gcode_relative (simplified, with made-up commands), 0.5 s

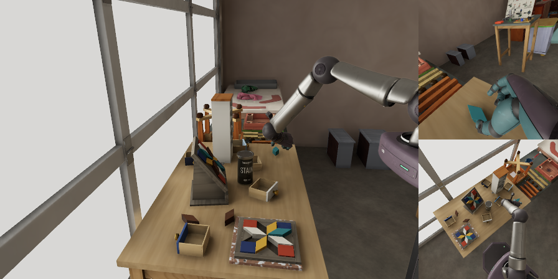R 371 -583 66, 16 -70 -70, -97 -23 0, 36, tips 15 12 124, 15 82 125, 6 43 74, -10 40 66, -21 39 59. Base. Camera 635 830 628, 6 -93 -35, -100 -5 -4

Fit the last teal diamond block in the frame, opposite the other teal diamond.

G91 G1 X8.5 Y-24.7 Z-34.3 A0.0 B0.0 C0.0 S24.3
M100 (thumb) 0.0 7.7 0.0
M100 (index) 0.0 -10.0 0.2
